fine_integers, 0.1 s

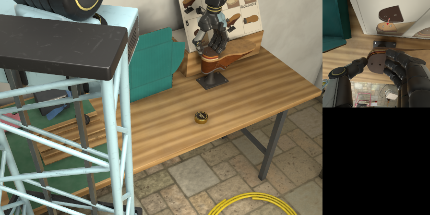R 851 -275 188, -2 2 -100, 64 -77 -3, 47, tips 0 -36 176, 30 34 178, 0 35 178, -30 34 178. Base. Camera -554 -277 1095, 74 10 -67, 16 -99 2
85124,-27540,18769,-29295,-10594,186,4729,0,-3595,17575,3034,3430,17773,0,3463,17789,-3034,3375,17767,0,0,0

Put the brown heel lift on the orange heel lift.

85124,-27519,18808,-29297,-10600,177,3257,0,-2775,17419,3034,3011,17726,0,2894,17693,-3034,2949,17720,-3,-1,-1
